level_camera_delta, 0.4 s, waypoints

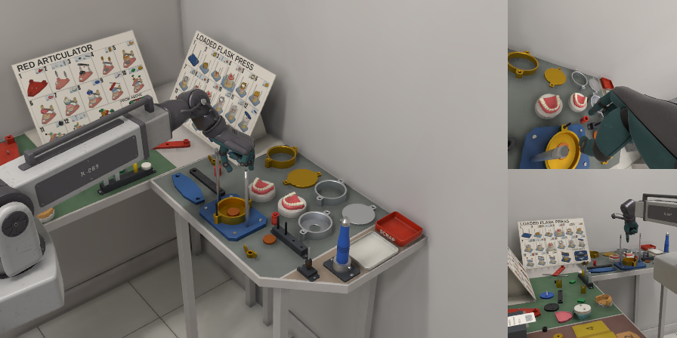R -48 1029 1474, 0 100 -1, 100 0 1, 20, tips 14 20 122, 21 76 123, 7 33 70, -8 29 64, -17 31 56. Base. Camera 2029, -1 57 82, 100 1 0

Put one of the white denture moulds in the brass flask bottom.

R499499499501500500499t500500500i500500500m500500501r499500499l500500501 B508501500
